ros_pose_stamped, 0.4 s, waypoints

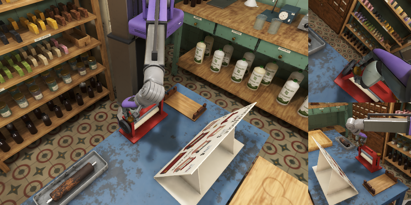R 305 -643 144, 3 0 -100, -100 8 -3, 21, tips 12 28 121, 24 65 123, 6 64 123, -8 29 64, -17 31 57. Base. Camera 689 -1092 852, -35 60 -72, 85 53 2
pose: {position: {x: 0.3054, y: -0.6426, z: 0.1442}, orientation: {x: -0.679, y: 0.734, z: -0.012, w: 0.010}}
gripper: {position: 0.0209}
thumb: {thumb_x: 0.0119, thumb_y: 0.0284, thumb_z: 0.1214}
index: {index_x: 0.0239, index_y: 0.0650, index_z: 0.1231}
middle: {middle_x: 0.0056, middle_y: 0.0637, middle_z: 0.1231}
ring: {ring_x: -0.0082, ring_y: 0.0285, ring_z: 0.0642}
little: {little_x: -0.0171, little_y: 0.0313, little_z: 0.0565}
base: {forward: 0.0000, left: 0.0000, turn_left: 0.000}

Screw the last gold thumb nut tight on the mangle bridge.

pose: {position: {x: 0.3053, y: -0.6442, z: 0.1442}, orientation: {x: -0.593, y: 0.805, z: -0.013, w: 0.007}}
gripper: {position: 0.0059}
thumb: {thumb_x: 0.0221, thumb_y: 0.0523, thumb_z: 0.1124}
index: {index_x: 0.0215, index_y: 0.0509, index_z: 0.1191}
middle: {middle_x: 0.0052, middle_y: 0.0518, middle_z: 0.1187}
ring: {ring_x: -0.0087, ring_y: 0.0289, ring_z: 0.0628}
little: {little_x: -0.0165, little_y: 0.0313, little_z: 0.0573}
base: {forward: 0.0001, left: -0.0001, turn_left: 0.000}
